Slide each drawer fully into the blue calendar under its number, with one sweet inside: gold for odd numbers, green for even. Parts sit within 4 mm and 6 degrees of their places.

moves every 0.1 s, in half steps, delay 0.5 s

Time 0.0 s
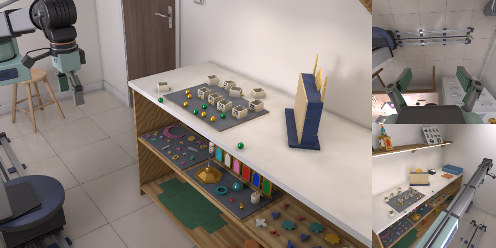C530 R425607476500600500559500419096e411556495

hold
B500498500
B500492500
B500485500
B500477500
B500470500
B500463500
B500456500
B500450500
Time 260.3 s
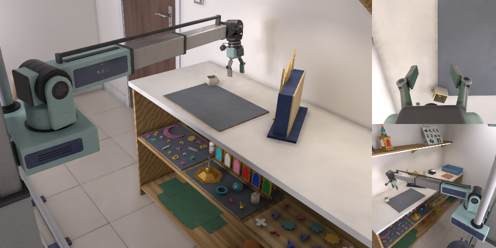C530 R562672691509599488418500443073e540616680

R452510549510516504500
R473506527506510502500
R490502512
hold
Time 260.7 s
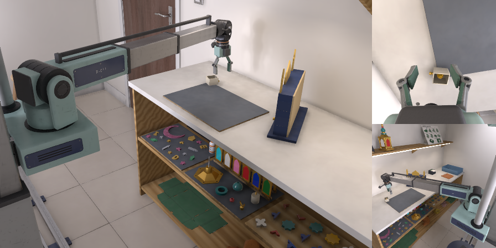C530 R547676707502600495409500459073e529619691

hold
R500500500
hold
R500508500
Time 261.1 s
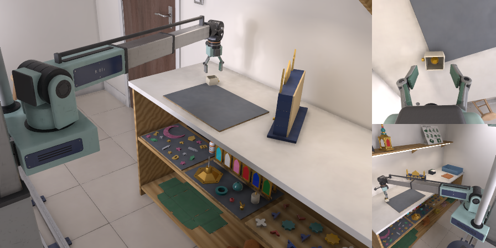C530 R539678715500600500405500468073e525620695

R500520500
R500534500
R500546500
R500546500
R500540500
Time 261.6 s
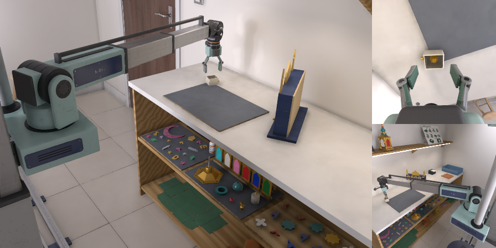C530 R539678715500600500405500468073e525620695

R500528500
R500516500
hold
hold
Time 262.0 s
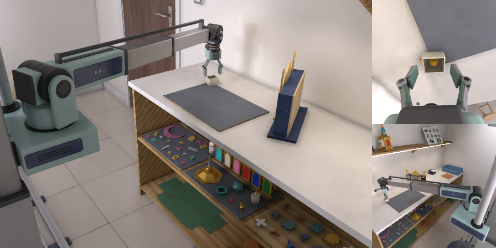C530 R539685715500600500405500468073e525627695

R500500500500498500476
hold
hold
hold
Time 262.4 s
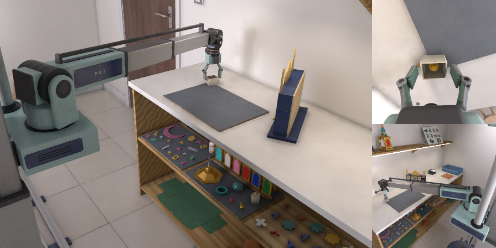C530 R539689715500600500405500468073e525630695

R500502500
hold
R500502500500500500493
R500502500500500500504
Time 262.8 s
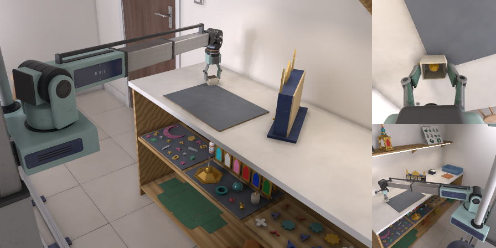C530 R539689715500600500405500467054e525630695

hold
hold
hold
hold
R500484500
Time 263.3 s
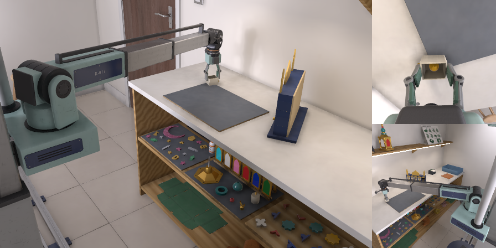C530 R539689715500600500405500467054e525630695

R502462496500498500500
R506434484500488500500
R513420470500476500500
R519436457500464500500
R524464449500456500500
R524488445500452500500
R524498443500452500500
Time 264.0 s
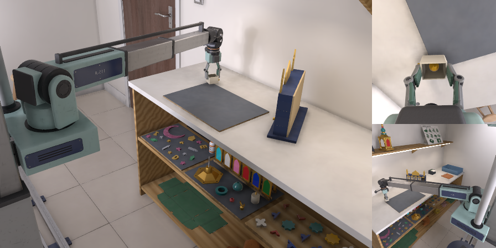C530 R539685715500600500406500467054e524628695

R526500441500452500500
R526500441500450500500
R526502443500450500500
R526502443498450500500
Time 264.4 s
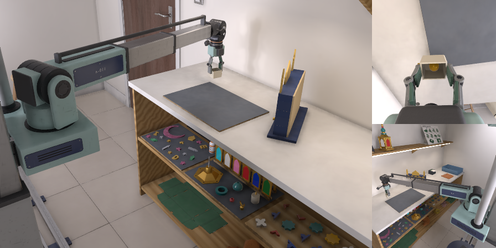C530 R542676708500600500415500447054e527618689

R526502441498450500500
R524500441500450500500
R524500441500450500500
R526500441500450500500
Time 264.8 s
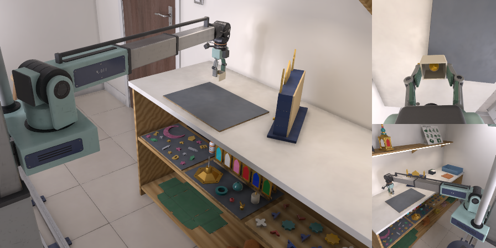C530 R546676698500600500434500425054e530618679

R526500443500450500500
R526500443500452500500
R526500441500452500500
R526500443498450500500
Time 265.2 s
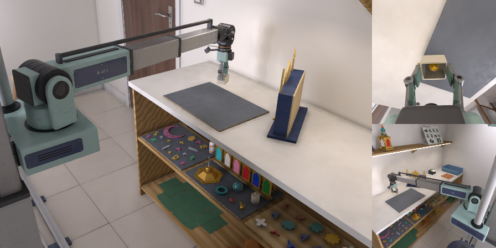C530 R551676686500600500463500407054e535618667

R526500443498450500500
R526500441500450500500
R526500441500450500500
R526500441500450500500
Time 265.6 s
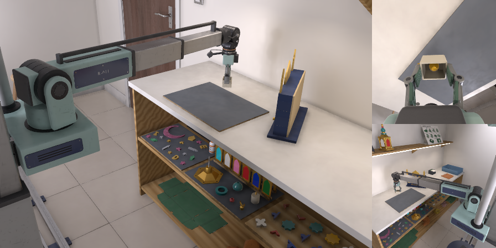C530 R555676678500600500488500401054e538618660

R526500443500450500500
R524506443500452500500
R524526445500454500500
R521548453500460500500
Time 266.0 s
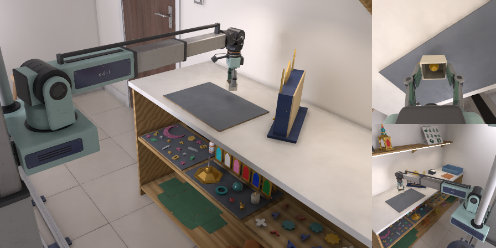C530 R560676666500600500521500402054e542618649

R515560468500472500500
R509558482
R502544494
R500528500
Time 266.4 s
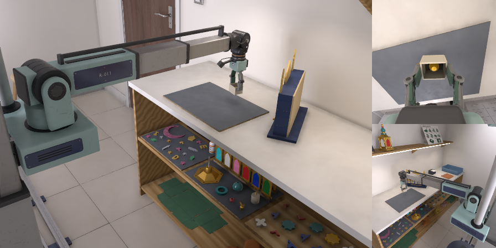C530 R564677657500600500545500411054e545618642

R500516500
R500508500500498500510
hold
hold
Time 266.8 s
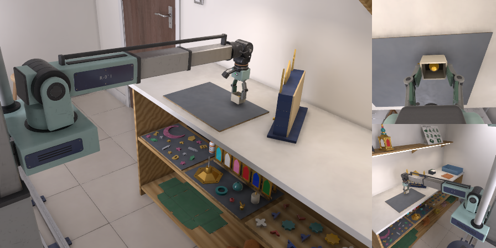C530 R566686652500600500559500419054e548626636

hold
hold
hold
R500482500
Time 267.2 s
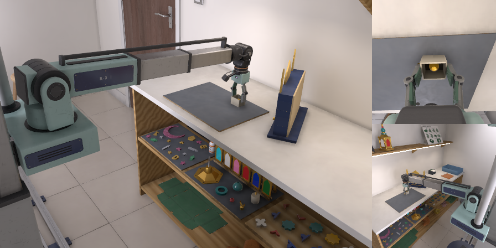C530 R567689652500600500559500419055e548630636

R498464500500504498500
R498440502502514496500
R498432504504524494500
R498446506504534492500
R496474506504542490500
R496496506504546488500
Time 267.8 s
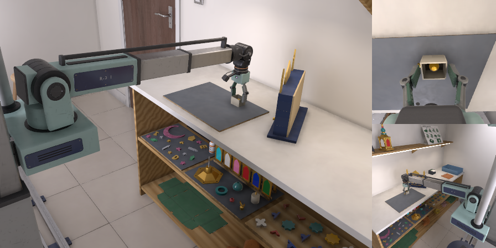C530 R567688652500600500559500420064e547627636

R498504506504548488500
R498506506504548488500
R498506506504546486500
R496506506502546486500
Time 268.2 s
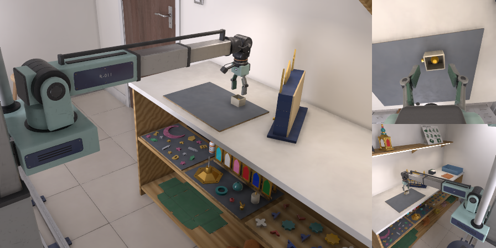C530 R566678653504600502547500412064e544619636

R496506506500546486500
R496506506500548488500
R498506506498548486500
R496506506498548486500
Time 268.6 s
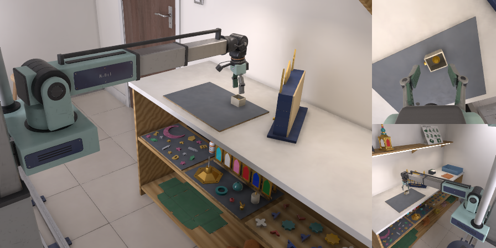C530 R566678654510599502523500403064e541620636

R496506506496546488500
R496506506496546488500
R498504504494546488500
R496504504494548488500
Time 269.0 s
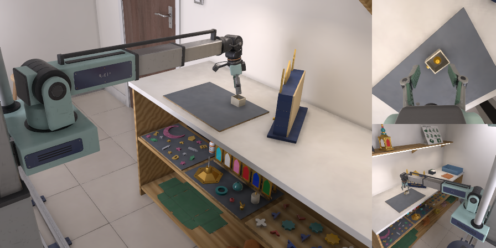C530 R565679655519598499496500400064e536621638

R496504504494548488500
R494506504492548488500
R496506504492546490500
R496506504492546490500
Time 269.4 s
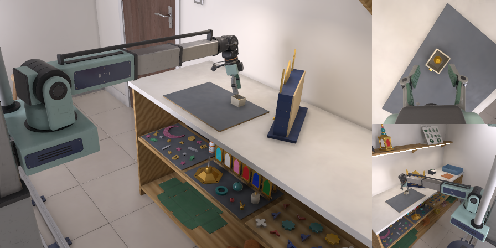C530 R564680656525597491468500405064e533623643

R496504504492544492500
R496504506492536494500
R496502504494526496500
R498502502496514498500
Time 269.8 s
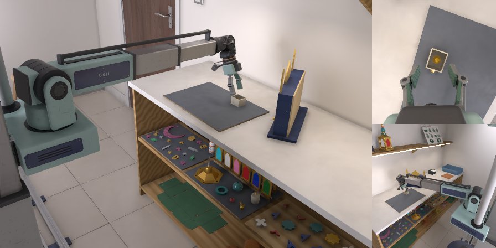C530 R563681656528594479440500420064e531626651

hold
hold
hold
R500514500
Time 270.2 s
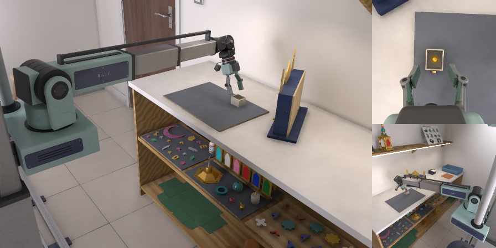C530 R563682657526592469423500436064e531627656

R502528500
R502542500
R500548498
R500542498
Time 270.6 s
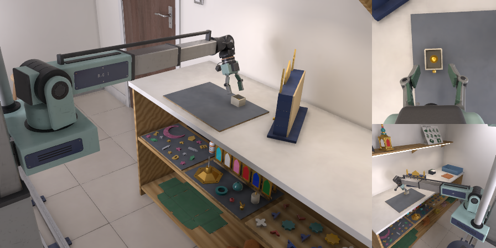C530 R563682657525591466419500441064e532628658

R500534500
R500522500
R500512500
R500504500500502500500
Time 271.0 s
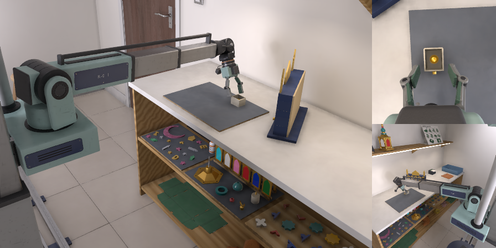C530 R563688657525591466420500441064e532633658

hold
R500500500500500500476
hold
hold
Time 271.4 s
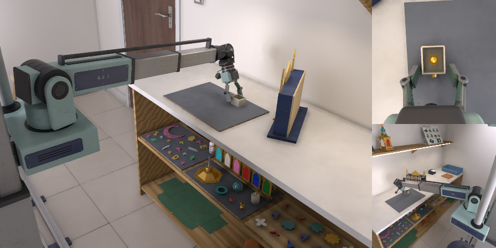C530 R563692657525591466420500441064e532637658

hold
hold
hold
R500500500500500500493
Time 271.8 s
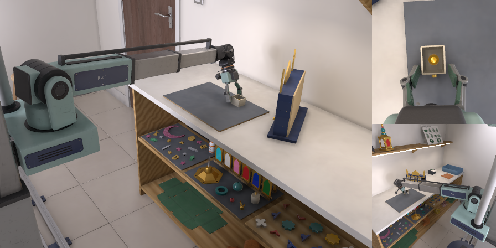C530 R563693657525591466419500441057e532638658

R500500500500500500504
hold
hold
hold
hold
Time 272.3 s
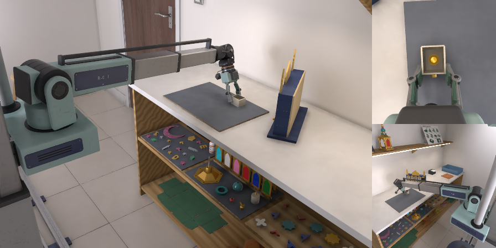C530 R563693657525591466419500441046e532638658

R500482500
R500462494
R505432476500496500500
R509414452500490500500
R518416421500480500500
R523432395500474500500
R528450377500470500500
R528458371500468500500
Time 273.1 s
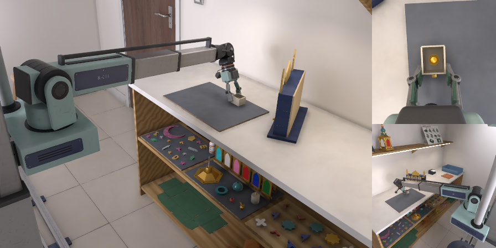C530 R563689657525591466419500441046e532633657

R528462369500468498500
R528462369500468498500
R530462369500468500500
R530464369498468500500
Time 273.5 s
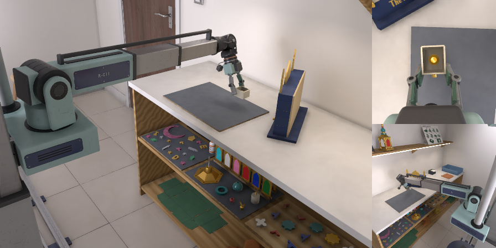C530 R565677645528591469425500433046e532623646

R532466371498470500500
R536468379500474500500
R539476407500482500500
R540486441500488500500
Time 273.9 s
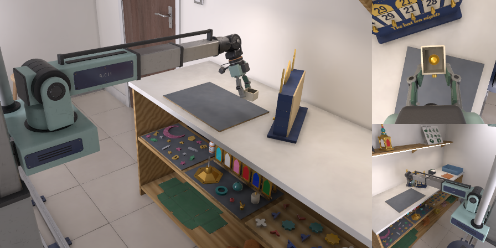C530 R570670623533591475440500420046e532617621

R529496471
hold
hold
R500500500
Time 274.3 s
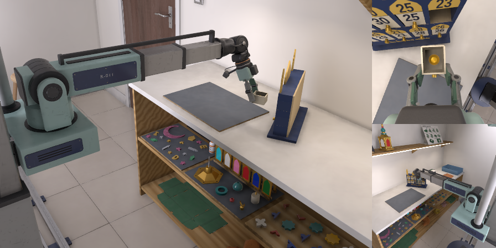C530 R576664601537591481455500411046e534612598

hold
hold
R508500496
R516500492
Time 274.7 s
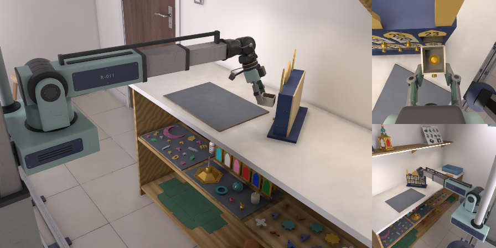C530 R581662593538591483460500408046e538610590

R528500487
R534500485
R539500483
R538500485
R532500487
R524500489
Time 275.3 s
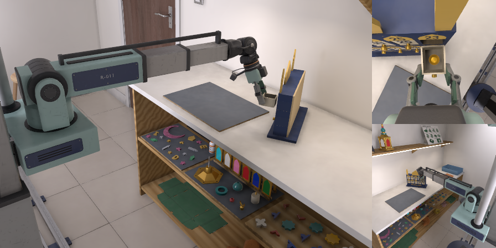C530 R583662592538591483460500408046e539610590

R514498492
R506498496500502500510
R502500500500502500507
R500500500
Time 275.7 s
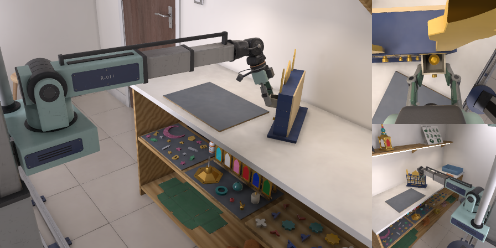C530 R590662589538591483460500408046e546610587

hold
R498500500
R492500504
R482498507
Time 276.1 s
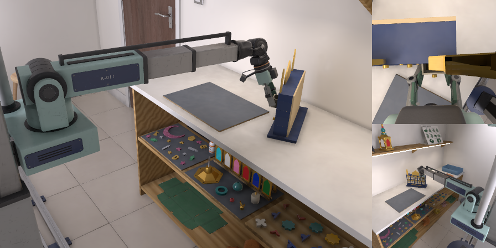C530 R592662588538591483459500409046e548610587

R474496513
R470496513500498498500
R476498511
R486498506
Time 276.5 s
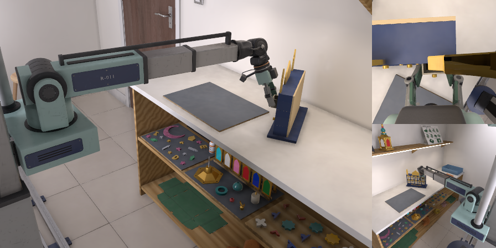C530 R592662588538591483459500409053e548610587

hold
hold
R498500500500502500467
hold
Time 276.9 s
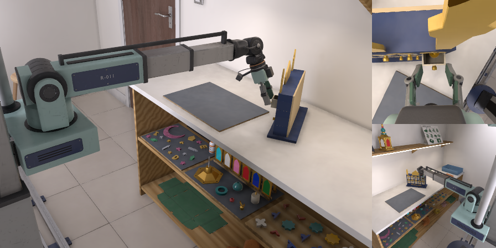C530 R587661590539591483460500409053e543610588

hold
hold
hold
hold
R506500498
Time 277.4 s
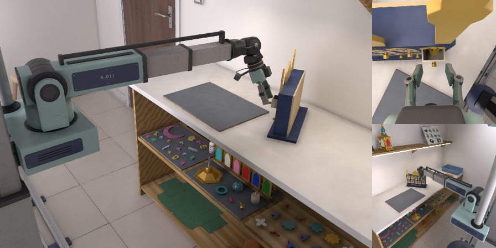C530 R586661591539591483459500409053e542609589

R518500493
R528500489
R534500485
R530500487
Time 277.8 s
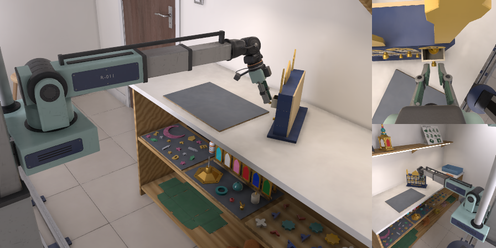C530 R586661591539591483459500409020e542610589

R524500489
R514500494
hold
hold
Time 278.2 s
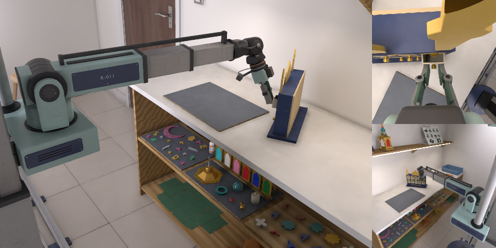C530 R589661590539591483459500409020e544610588

hold
R486500506500498500500
R468496515500496502500
R447484530502486504500
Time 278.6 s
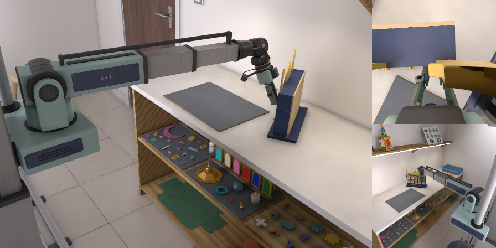C530 R593661588538591483459500409020e549609586

R437470540502474506500
R441458542502464510500
R451450541504458512540
R461448541504454512500
R463448539502452512500
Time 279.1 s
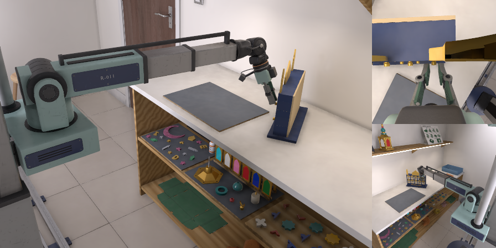C530 R590661589538591484460500408020e547609587

R467448535502452512500
R471448533500454514500
R479452527500454514500
R489456522498454514500
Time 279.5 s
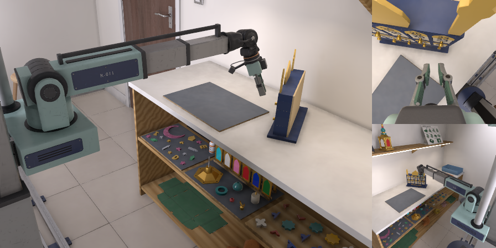C530 R580654596536593493481500402020e539603588

R500460516498452512500
R510462510498454512500
R520466505496454512500
R528468499496454512500
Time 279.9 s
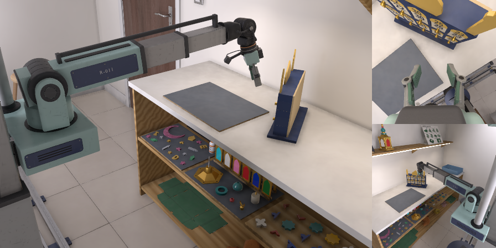C530 R575644603529596502509500400060e536594589

R536472493494452512500
R542476489494452512500
R550478486492454512500
R557478484492454510500
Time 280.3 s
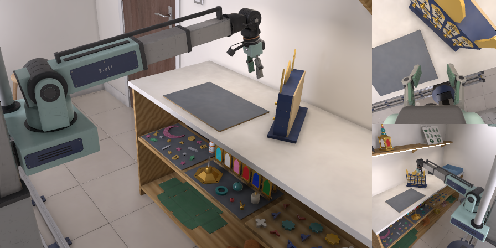C530 R575638605520598508536500407060e540586589

R563480480490454510500
R569482474490454508500
R573486472490454508500
R573488472490456506500
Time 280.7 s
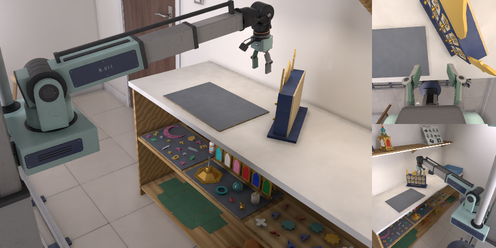C530 R582632604510599508564500423060e554580588

R561490476492464506500
R545494481494474504500
R524496489496486502500
R512498494
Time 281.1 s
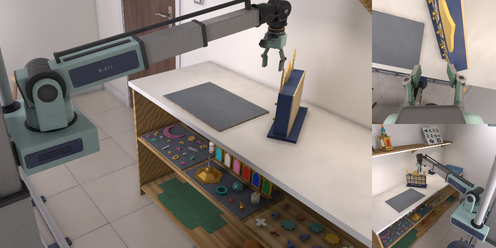C530 R592629600504600505580500440060e565577588

hold
hold
hold
R506510514
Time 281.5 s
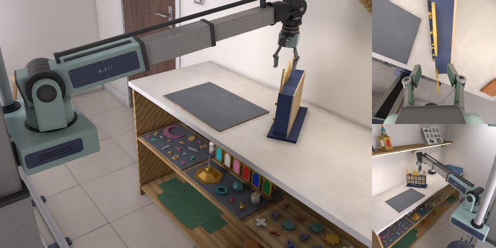C530 R602628596500600501591501459060e580575586

R513520530500500500470
R524540555
R532554571
R530562571
R524560559
